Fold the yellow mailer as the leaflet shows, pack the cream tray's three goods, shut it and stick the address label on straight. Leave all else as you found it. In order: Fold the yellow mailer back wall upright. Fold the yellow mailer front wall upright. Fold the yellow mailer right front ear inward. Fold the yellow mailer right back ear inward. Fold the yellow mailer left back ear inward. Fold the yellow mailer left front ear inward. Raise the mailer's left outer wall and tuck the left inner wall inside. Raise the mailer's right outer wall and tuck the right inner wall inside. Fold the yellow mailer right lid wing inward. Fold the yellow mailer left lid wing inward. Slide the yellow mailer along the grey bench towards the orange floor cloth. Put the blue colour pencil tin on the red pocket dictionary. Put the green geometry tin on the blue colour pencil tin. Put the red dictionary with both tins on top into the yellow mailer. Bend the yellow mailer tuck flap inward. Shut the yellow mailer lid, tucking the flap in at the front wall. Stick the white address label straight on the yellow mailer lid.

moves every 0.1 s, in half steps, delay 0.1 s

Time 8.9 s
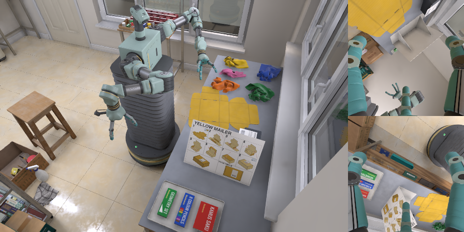C548 R424727441500600500536500593142t500418647i571541647m429541647e484679474 L550756590512544411597476501142t500582647i571459647m429459647e529698704

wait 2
L504498501500498500500
L513498499502494500500
L525498497504488501500
L536498496506482501500e513498487
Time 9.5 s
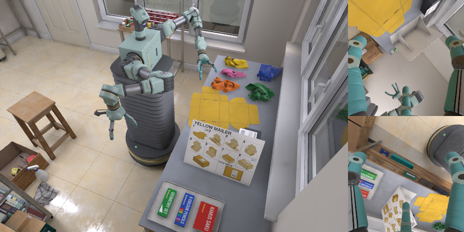C548 R424727441500600500536500593142t500418647i571541647m429541647e484679474 L551756590513544411597476502142t500582647i571459647m429459647e529698704

L548498494508476502500e516500483
L558500496512470503500e519500480
L566502498516466503500e522502474
L571506503519462506500e525498471
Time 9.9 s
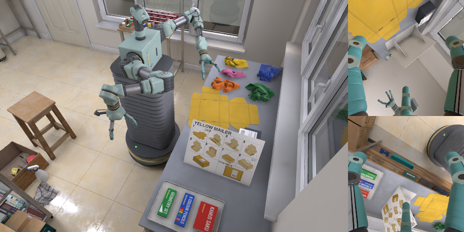C548 R424727441500600500536500593142t500418647i571541647m429541647e484679473 L558756589522548415597477512142t500582647i571459647m429459647e531698702

L570508507523460509500e525502471
L565512512526458512500e528500465
L556516516530458515500e529502463
L545516520533460517500e529504461
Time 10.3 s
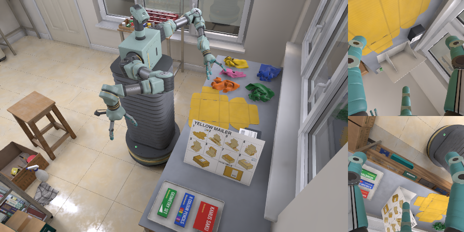C548 R424727441500600500536500593142t500418647i571541647m429541647e484679473 L570758591536558427593479529142t500582647i571459647m429459647e534698698

L532520523536464522500e530504457
L515520526540468525500e530504455
L500518527541474527500e531502452
L484516527543478530500e529506453
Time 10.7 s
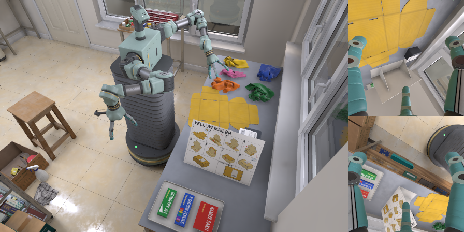C548 R424727441500600500536500593142t500418647i571541647m429541647e484679473 L576762594542574447588482544142t500582647i571459647m429459647e538698692

L470510526544486532500e529508453
L457508527544492532500e526510455
L449498526542498534500e524510456
L444492522538504531500e524508458
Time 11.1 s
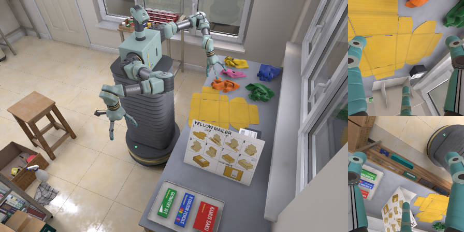C548 R424727441500600500536500593142t500418647i571541647m429541647e484679474 L573765599532589469586486549142t500582647i571459647m429459647e542699686

L442488520536508530500e521510462
L445484517530512529500e519508461
L449484516527516526500e516510463
L454482514523516524500e515512470
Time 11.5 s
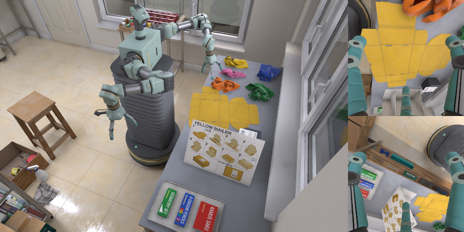C548 R424727441500600500536500593142t500418647i571541647m429541647e484679473 L564764602516598486589492544142t500582647i571459647m429459647e546700680

Re505502503 L461480512520516519500e512508474
L467482509515514516500e509504475
L476486507512512513500e508506481
L484488507e505506487
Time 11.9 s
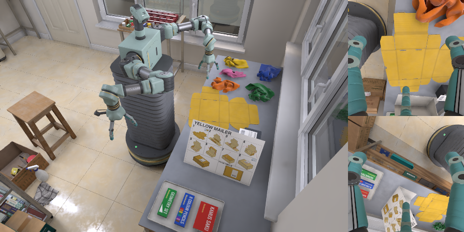C548 R424727441500600500536500593142t500418647i571541647m429541647e484679473 L557762604504600497593498536142t500582647i571459647m429459647e547701676

hold
L495496503502502502500
hold
hold
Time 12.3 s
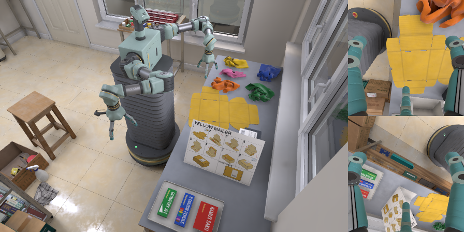C548 R424727441500600500536500593142t500418647i571541647m429541647e484679473 L556760605500600500594500533142t500582647i571459647m429459647e548702675

hold
hold
R503498507502502500500
R509502516508506500500
R518506529515512499500e517498516
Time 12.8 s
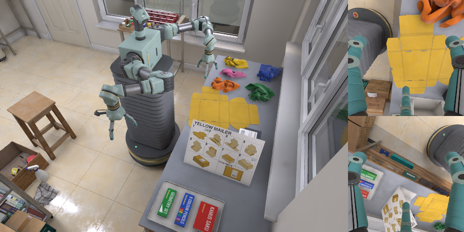C548 R425727441500600501536500593142t500418647i571541647m429541647e484679473 L556760605500600500595500533142t500582647i571459647m429459647e548702675

R527508543522518501500e522494523
R536510559532526503500e530488533
R545508573539530509500e534488540
R550504589546534514500e540484550
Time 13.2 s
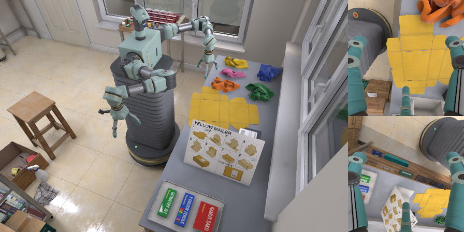C548 R429729448500599513545489588142t500418647i571541647m429541647e487678476 L556761605500600500595500533142t500582647i571459647m429459647e548702675

R552498599552536524500e545484557
R550488609556538533500e546482563
R545478614558538545500e548480572
R538466615555536557500e546478578
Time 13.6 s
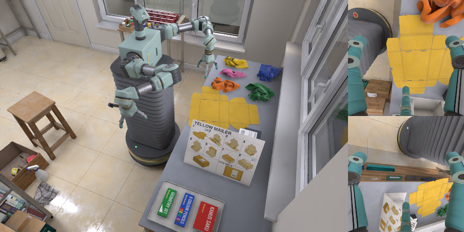C548 R437729464493591540564474572142t500418647i571541647m429541647e493675484 L556760605500600500595500533142t500582647i571459647m429459647e548702675

R529452613550530570500e545478584
R522440607546524582500e544478589
R514430595537516592500e541478593
R507420581527506600500e537480594
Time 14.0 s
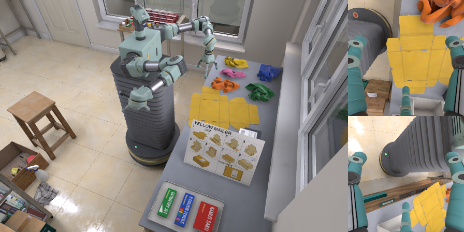C548 R441721482471570565583485554142t500418647i571541647m429541647e500672497 L556761605500600500595500533142t500582647i571459647m429459647e548702675

R504414566516498604500e532480595 L498496502
R501410549505488606500e528484594
R504410536498482602500e523486589
R505412522489476598500e520490586
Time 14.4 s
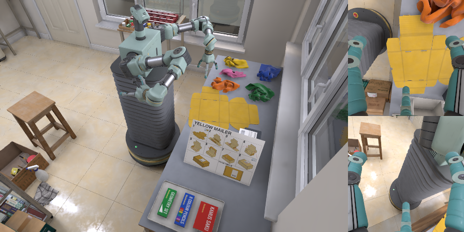C548 R441708492439539569579526555142t500418647i571541647m429541647e505668511 L556760605500600500595500533142t500582647i571459647m429459647e548702675

R510416512482470590500e515492579
R512422503478468581500e513494572
R515430497479466569500e510496566
R515442495479468557500e506500555
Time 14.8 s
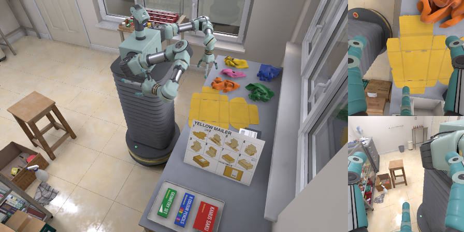C548 R442694494417510555549563560142t500418647i571541647m429541647e507666525 L556760605500600500595500533142t500582647i571459647m429459647e548702675

R516454493482472545500e505502542
R511466494484478533500e503502531
R507476495489486522500e504504519
Re502504509
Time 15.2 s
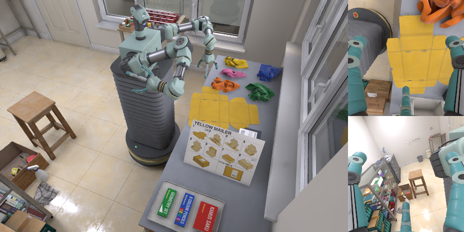C548 R445686493410494542522578558142t500418647i571541647m429541647e508666532 L556760605500600500595500533142t500582647i571459647m429459647e548702675

hold
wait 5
R494498499
R492498498
hold
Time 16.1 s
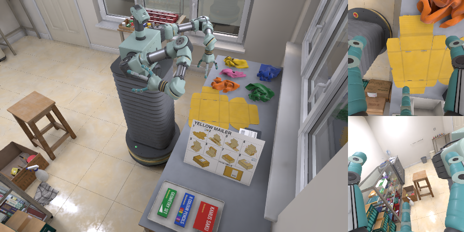C548 R445685493409492541519580557142t500418647i571541647m429541647e508666534 L556760605500600500595500533142t500582647i571459647m429459647e548702675

hold
hold
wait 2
R497498493500498498500
R496496479500494492500e503506495
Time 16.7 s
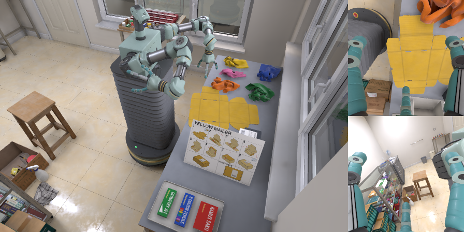C548 R445685493409492541519580557142t500418647i571541647m429541647e508665534 L556760605500600500595500533142t500582647i571459647m429459647e548702675

R497494458497490485500e503508488
R498490436496484479500e504512482
R498482414495478474500e503514476
R502468390494468472500e504516472
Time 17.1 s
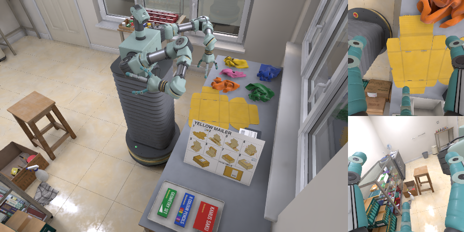C548 R445685486407499536522579558142t500418647i571541647m429541647e508666532 L556760605500600500595500533142t500582647i571459647m429459647e548702675

R508450371492458472500e504518470
R516428354491448477500e503518466
R528402342489438485500e504522464
R542374335489428495500e502522462
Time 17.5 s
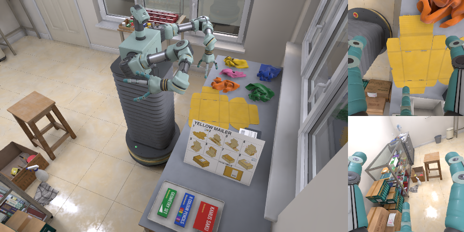C548 R447678466402515515521578559142t500418647i571541647m429541647e508668528 L556760605500600500595500533142t500582647i571459647m429459647e548702675

R563344336488422510500e502526462
R587318347487418524500e502526462
R614298365487416540500e502528462
R641288390488418555500e502528464
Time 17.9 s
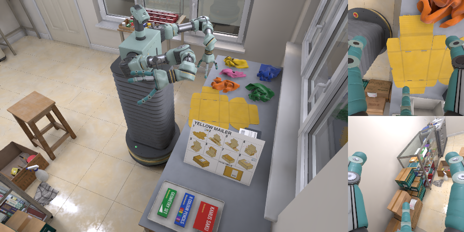C548 R457655440404511475494582557142t500418647i571541647m429541647e508671522 L556760605500600500595500533142t500582647i571459647m429459647e548702675

R667290418487424569500e503530468
R688304445487432577500e501528467
R701326470486440581500e502528472
R703356489488448581500e502526474
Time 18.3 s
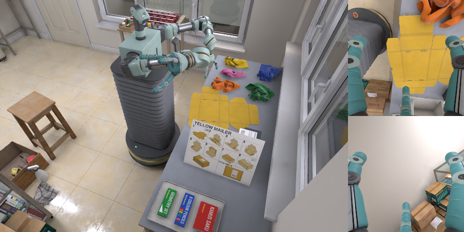C548 R483622426423478440447575540142t500418647i571541647m429541647e509674516 L556760605500600500595500533142t500582647i571459647m429459647e548702675

R694388504489458577500e499528475
R675418514489466569500e500522480
R648446516491474559500e500520482
R613466517492482545500
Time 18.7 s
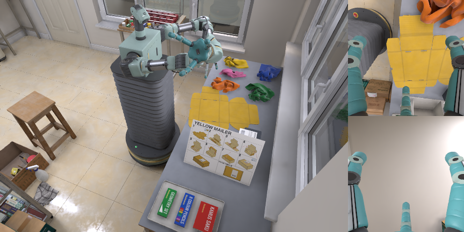C548 R514604426453449428415549521142t500418647i571541647m429541647e509677513 L556761605500600500595500533142t500582647i571459647m429459647e548702675

R573480512495488532500
R538490506
hold
hold
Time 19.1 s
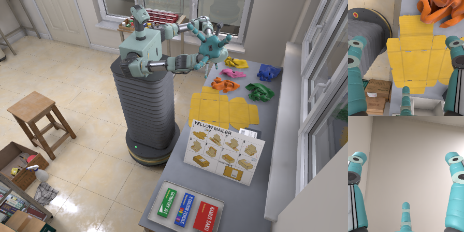C548 R527600428467440427407534514142t500418647i571541647m429541647e509679512 L556760605500600500595500533142t500582647i571459647m429459647e548702675

hold
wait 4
R492498500
hold
hold
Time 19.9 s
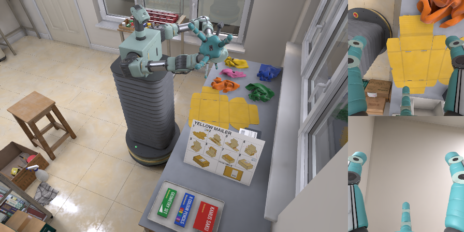C548 R527600428467440427407534514142t500418647i571541647m429541647e509679512 L556760605500600500595500533142t500582647i571459647m429459647e548702675

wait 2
R496498501
R498492502499500504500
R502484500496498507500
R508470502495498515500e492502480
R514458501493496523500e491500474
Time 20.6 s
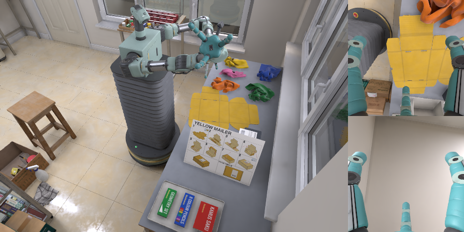C548 R527600428468439427406533513142t500418647i571541647m429541647e509679512 L556760605500600500595500533142t500582647i571459647m429459647e548702675

R524444503489496530500e486496468
R533434509485494540500e487496466
R546426516480494547500e481496463
R558424527475494556500e482498459
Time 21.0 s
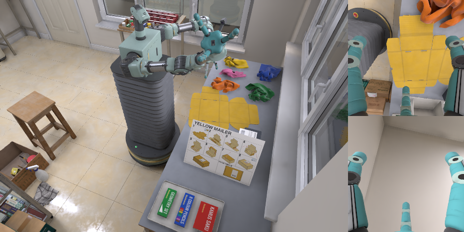C548 R532592429479432430402520510142t500418647i571541647m429541647e508679509 L556760605500600500595500533142t500582647i571459647m429459647e548702675

R572426536470494563500e479498455
R586432547464494570500e478498452
R598444558459496575500e475498447
R609462571454498580500e473500447
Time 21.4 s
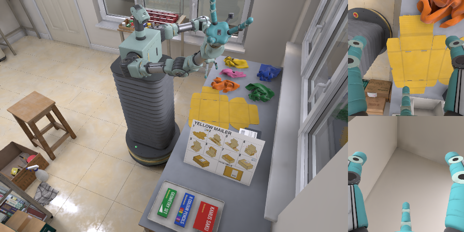C548 R543580434504419441401490506142t500418647i571541647m429541647e505678503 L556760605500600500595500533142t500582647i571459647m429459647e548702675

R620484579449498585500
R624510587444500588500e471502446
R626538587440500589500e469502446
R622564586436498586500e465502445
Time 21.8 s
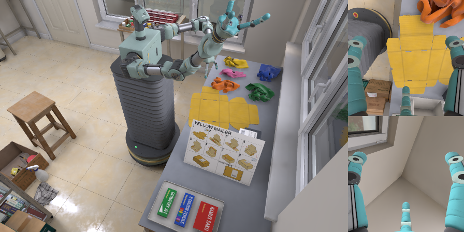C548 R562576446541416463413452513142t500418647i571541647m429541647e501678496 L556760605500600500595500533142t500582647i571459647m429459647e548702675

R613590582436498584500e466506448
R600610575435496580500e468506450
R584624565439494575500e471508457
R570632556442492569500e474506461
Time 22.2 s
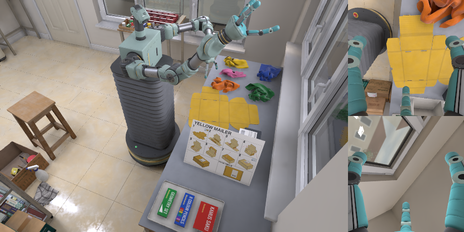C548 R582587459575435489441427534142t500418647i571541647m429541647e497679488 L556760605500600500595500533142t500582647i571459647m429459647e548702675

R554632545445492564500e476506470
R539626535451492555500e479504473
R525612526459490546500e480502477
R516596520467492538500
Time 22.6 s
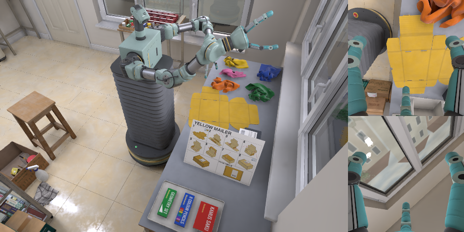C548 R593608467593464507466424556142t500418647i571541647m429541647e493680482 L556760605500600500595500533142t500582647i571459647m429459647e548702675

R508572512475492529500
R502550509483494521500
hold
hold
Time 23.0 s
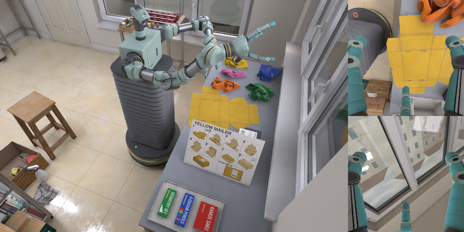C548 R596622470597482516476429566142t500418647i571541647m429541647e490681479 L556760605500600500595500533142t500582647i571459647m429459647e548702675

R495502503
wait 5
R497498503
hold
hold
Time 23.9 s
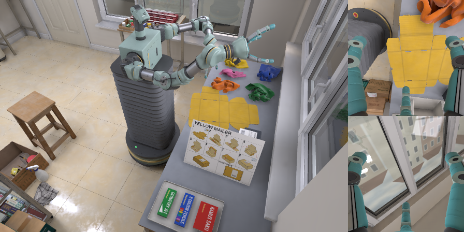C548 R596624470597485517478429567142t500418647i571541647m429541647e490681479 L556760605500600500595500533142t500582647i571459647m429459647e548702675

R495496503
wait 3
R495498503
R497506512495500503500
R504522528488496508500
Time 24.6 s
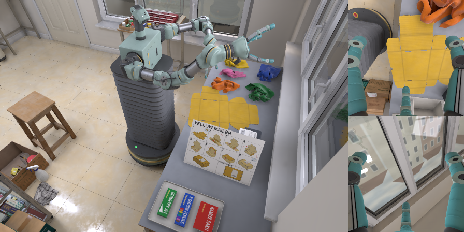C548 R596624470597485517477429567142t500418647i571541647m429541647e490681479 L556760605500600500595500533142t500582647i571459647m429459647e548702675

R509548551476492517500e503504503
R516580577463486527500e503510503
R517614602451480536500e504514501
R513652619439472544500e506518499
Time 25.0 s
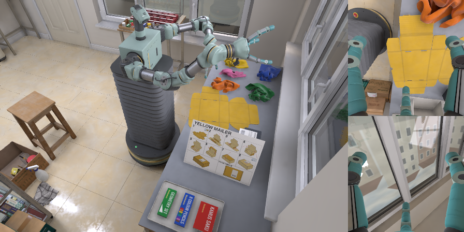C548 R598632478597496522481437575142t500418647i571541647m429541647e491682479 L556760605500600500595500533142t500582647i571459647m429459647e548702675

R504692630429464554500e508522502
R488730630421458561500e510530500
R466764626415452569500e512534503
R441788612412444575500e510536502
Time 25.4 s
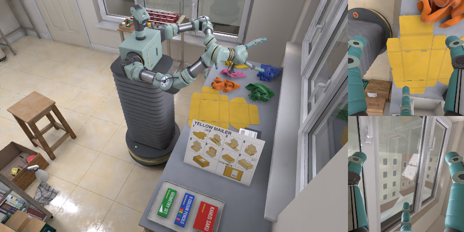C548 R599663498588533534479463591142t500418647i571541647m429541647e491685478 L556760605500600500595500533142t500582647i571459647m429459647e548702675

R410800593411438579500e506536499
R381802568413434581500e508536500
R354788540418430582500e503538497
R337764515424430584500e508538502
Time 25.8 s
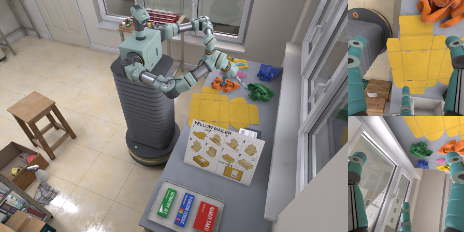C548 R585711513554579529458496591142t500418647i571541647m429541647e491691476 L556760605500600500595500533142t500582647i571459647m429459647e548702675

R331732496435432580500e508534502
R334694484444436576500e504534501
R346656474454442568500
R365620472463450557500
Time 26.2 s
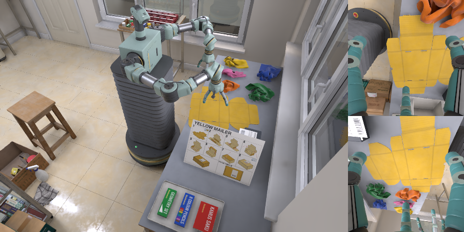C548 R559748512510599508429501570142t500418647i571541647m429541647e490697475 L556760605500600500595500533142t500582647i571459647m429459647e548702675

R391586474474460545500
R423556479483472533500
R454530486489482520500
hold
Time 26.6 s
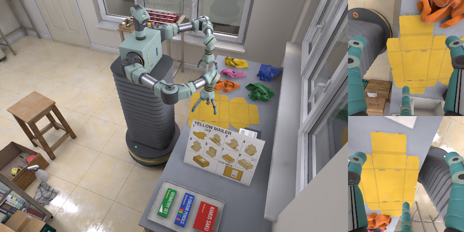C548 R542762507486599493416492554142t500418647i571541647m429541647e490700474 L556760605500600500595500533142t500582647i571459647m429459647e548702675

hold
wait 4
R498496500
R500496500
hold
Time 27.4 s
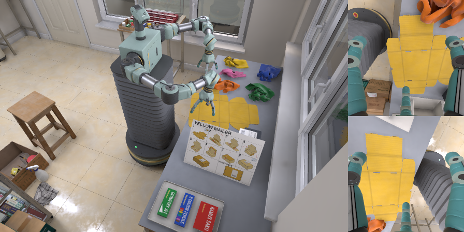C548 R540763506483598491415490552142t500418647i571541647m429541647e490701475 L556760605500600500595500533142t500582647i571459647m429459647e548702675

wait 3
Lt500502499i502499499m498499499
Lt500510495i509495495m491495495
Lt500519488i517490489m483490489
Lt500523483i521488484m479488484
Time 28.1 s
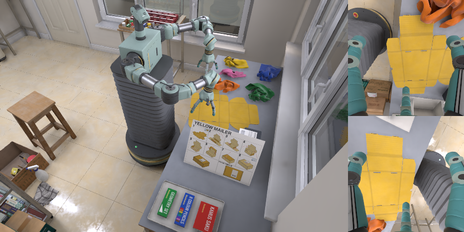C548 R541763506483598491415490552142t500418647i571541647m429541647e490701475 L556760605500600500595500533142t500585645i573458645m427458645e548702675

Lt500519485i517490486m483490486
Lt500510491
hold
Lt500500499
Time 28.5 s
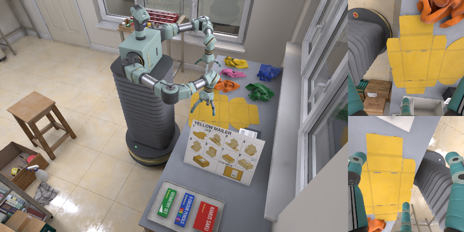C548 R541763506483598491415490552142t500418647i571541647m429541647e490701475 L556760605500600500595500533142t500609628i594446630m406446630e548702675

hold
Rt500498499i502501499m498501499
Rt500490495i509505495m491505495
Rt500481488i518510489m482510489
Rt500476483i521512484m479512484
Rt500481485i517510486m483510486
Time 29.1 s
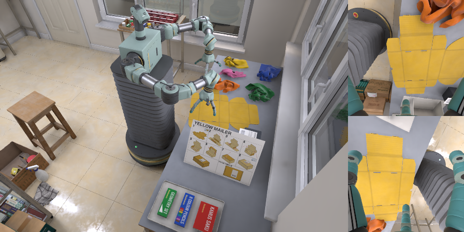C548 R541763506483598491415490552142t500409642i579545643m421545643e490701475 L556760605500600500595500533142t500609627i595445629m405445629e548702675

Rt500490491
hold
Rt500500499
hold
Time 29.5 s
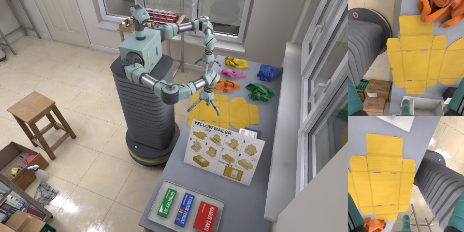C548 R541763506483598491415490552142t500391627i595555629m405555629e490701475 L556760605500600500595500533142t500609627i595445629m405445629e548702675

R498512500 L504502501
R500538500 L514508503500502500500
R502576500 L523516505
R504610499 L527518506500504500500
R504634499500500498500 L532522505500504498500
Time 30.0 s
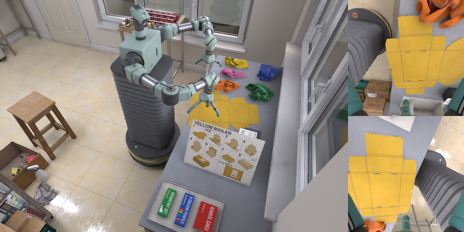C548 R541768506483598491415490552142t500391627i595555629m405555629e491704475 L557762606500600500595500532142t500609627i595445629m405445629e548703675

R504644499 L536524506500506498500
R504644501 L541528507500506498500
R504642501 L545530508500506500500
R502638500 L547532508500506500500
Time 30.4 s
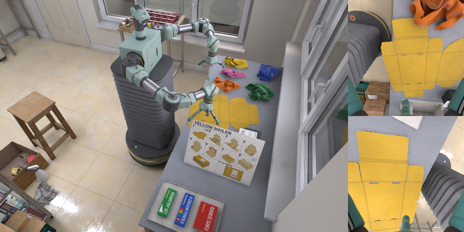C548 R542789506483598491415490552142t500391627i595555629m405555629e491720477 L563766607500600500596500530142t500609627i595445629m405445629e548706675

R500632500 L549534509500506500500
R498612500 L549534509500506498500
R496584499 L549534509500506498500
R498558500 L547532508500506498500
